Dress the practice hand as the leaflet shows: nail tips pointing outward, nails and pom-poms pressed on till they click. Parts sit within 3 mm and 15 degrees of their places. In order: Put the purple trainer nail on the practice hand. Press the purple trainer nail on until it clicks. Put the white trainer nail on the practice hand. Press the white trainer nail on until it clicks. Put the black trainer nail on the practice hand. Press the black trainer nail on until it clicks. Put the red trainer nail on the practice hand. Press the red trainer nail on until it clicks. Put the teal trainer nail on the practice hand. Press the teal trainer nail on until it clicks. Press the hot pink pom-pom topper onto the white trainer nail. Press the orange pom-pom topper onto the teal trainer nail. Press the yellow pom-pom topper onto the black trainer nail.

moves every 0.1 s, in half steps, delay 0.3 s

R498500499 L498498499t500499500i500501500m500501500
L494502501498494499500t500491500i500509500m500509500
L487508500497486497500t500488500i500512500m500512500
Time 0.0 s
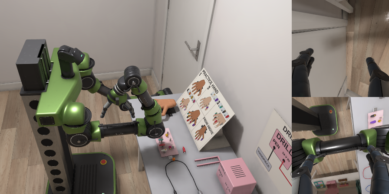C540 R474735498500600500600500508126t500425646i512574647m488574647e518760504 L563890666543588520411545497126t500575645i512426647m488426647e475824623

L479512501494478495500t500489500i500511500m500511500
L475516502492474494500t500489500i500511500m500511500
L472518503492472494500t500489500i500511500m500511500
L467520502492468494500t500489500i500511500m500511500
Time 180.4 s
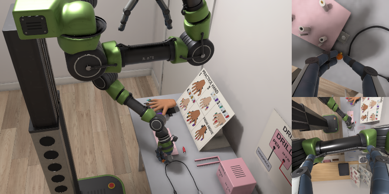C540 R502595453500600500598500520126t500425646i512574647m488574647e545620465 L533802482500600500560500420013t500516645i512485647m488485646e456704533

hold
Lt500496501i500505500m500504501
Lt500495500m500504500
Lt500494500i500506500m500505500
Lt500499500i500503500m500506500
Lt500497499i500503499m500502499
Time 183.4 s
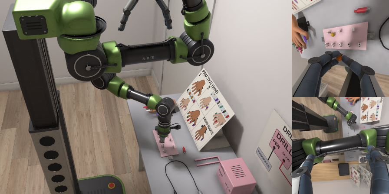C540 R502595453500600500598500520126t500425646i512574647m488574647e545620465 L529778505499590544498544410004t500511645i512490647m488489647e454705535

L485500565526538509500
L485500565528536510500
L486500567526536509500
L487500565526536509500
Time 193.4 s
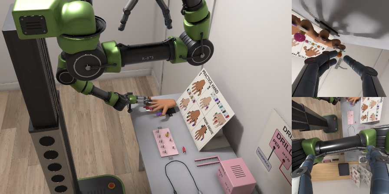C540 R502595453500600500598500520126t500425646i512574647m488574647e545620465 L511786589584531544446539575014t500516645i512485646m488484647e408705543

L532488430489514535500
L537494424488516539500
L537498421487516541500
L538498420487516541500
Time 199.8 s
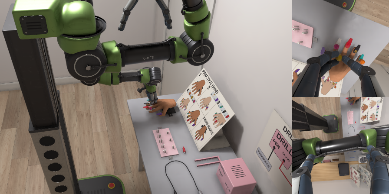C540 R502595453500600500598500520126t500425646i512574647m488574647e545620465 L518778575512599495456509589005t500511645i512489646m488490646e435708547

L491510514
hold
hold
hold
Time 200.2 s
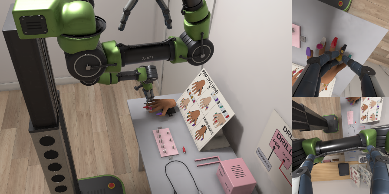C540 R502595454500600500598500520126t500425646i512574647m488574647e545620465 L514782583512599496456509589005t500511645i512489646m488490646e434708546

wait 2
L496502499
L492506501
L492510501
L492510501
L494510501
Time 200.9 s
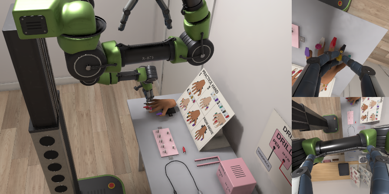C540 R502595453500600500598500520126t500425646i512574647m488574647e545620465 L514782583512599496456509589005t500511645i512489646m488490646e434708546

L497508500
L497506500
L498504499
L498504499
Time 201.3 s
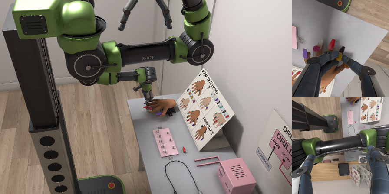C540 R502595453500600500598500520126t500425646i512574647m488574647e545620465 L513785584512599496456509589005t500511645i512489646m488490646e433708546

L498504499
L498502499498500499500
hold
hold
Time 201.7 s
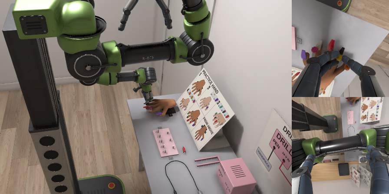C540 R502595453500600500598500520126t500425646i512574647m488574647e545620465 L513786584512599496456509589005t500511645i512489646m488490646e433708546

hold
L497506500t500491496i500508497m500506498
L496510499t500485493i500513495m500511496
L496514499i500513494
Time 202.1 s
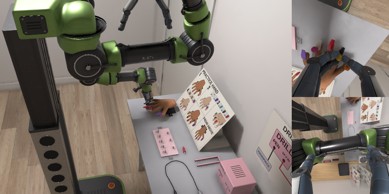C540 R502595453500600500598500520126t500425646i512574647m488574647e545620465 L513786584513599496456510589004t500511645i512489646m488490646e433708546

L496514499
L496514499
Li500511496m500512495
hold
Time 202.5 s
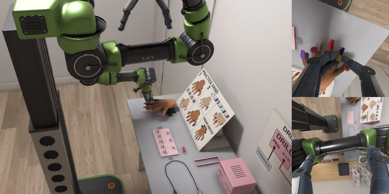C540 R502595453500600500598500520126t500425646i512574647m488574647e545620465 L513786584513599496456510589003t500510644i512490646m488490646e433708546

hold
L497506497
L497502497
hold
L496500499t500489496i500509497m500509497
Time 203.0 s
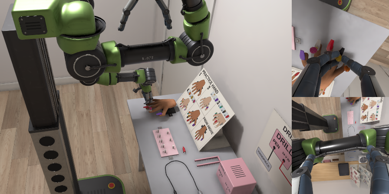C540 R502595453500600500598500520126t500425646i512574647m488574647e545620465 L513787584513599496456510589002t500510644i512490645m488491646e433708546

Lt500496499i500503499m500503499
Lt500501500i500499500m500499500
L497502497t500502500i500498500m500498500
Lt500503500i500497500m500498500
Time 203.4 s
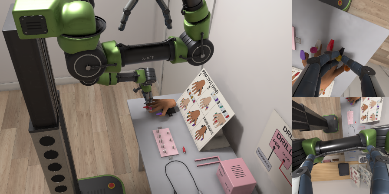C540 R502595454500600500598500520126t500425646i512574647m488574647e545620465 L513787584513599496456510589003t500510644i512489646m488490646e433709546

Lm500498500
Lm500498500
hold
hold
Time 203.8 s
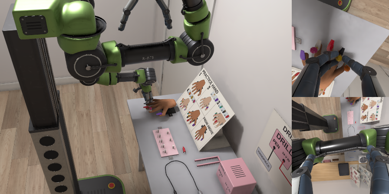C540 R502595453500600500598500520126t500425646i512574647m488574647e545620465 L513787584513599496456510589008t500513644i512487646m488488646e433708546

hold
L494484501t500499499
L494468501t500503500i500497500m500495500
L491452495t500513501i500488500m500485500
L487446487502500501500t500517501i500485500m500482500
L477452462502500504500m500487500
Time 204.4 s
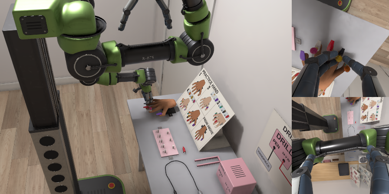C540 R502595453500600500598500520126t500425646i512574647m488574647e545620465 L513786584512599495456510589010t500514644i512486646m488486646e433708546

L464466437502500507500i500493500m500495500
L455480416504500508500t500503500m500499500
L453492409504500508500
L457498420
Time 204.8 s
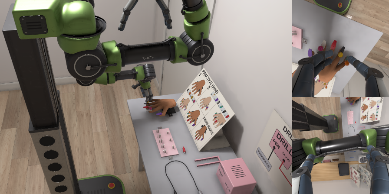C540 R502595453500600500598500520126t500425646i512574647m488574647e545620465 L511778581512599496456509589039t500528645i512473646m488471646e429708545

L464500437499500504500
L478500461
L490500481
hold
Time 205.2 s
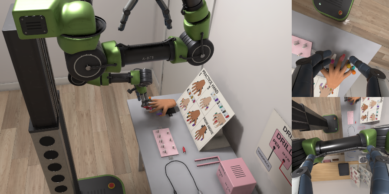C540 R502595453500600500598500520126t500425646i512574647m488574647e545620465 L503776567507600499456504589044t500531645i512470646m488470646e421708545

hold
hold
hold
hold
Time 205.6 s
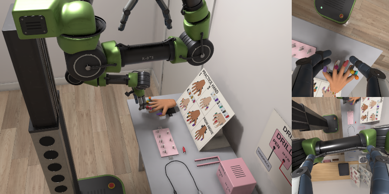C540 R502595453500600500598500520126t500425646i512574647m488574647e545620465 L500776562506600498455504589044t500531645i512470646m488470646e419707546

hold
hold
hold
hold
